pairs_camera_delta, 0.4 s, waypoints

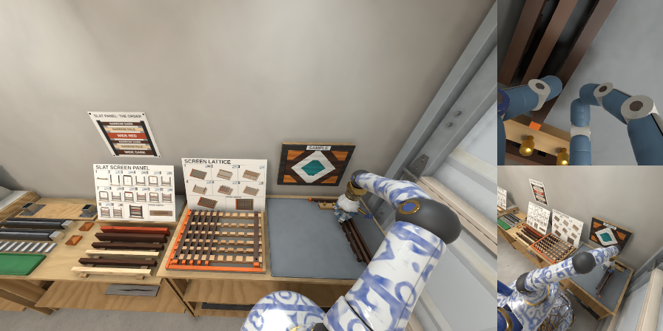R 452 257 814, -1 81 59, -100 -2 1, 13, tips 0 -26 146, 8 4 147, -7 4 147. Base. Camera 748, 0 -80 -60

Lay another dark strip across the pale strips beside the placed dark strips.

position x=+7 y=+3 z=+5 rotation rx=+0.4 ry=+0.4 rz=-0.5 grip=-1 thumb thumb_x=+0 thumb_y=+0 thumb_z=+0 index index_x=+0 index_y=+0 index_z=+0 middle middle_x=+1 middle_y=+0 middle_z=+0 | base forward=+0 left=+0 turn_left=+0.0
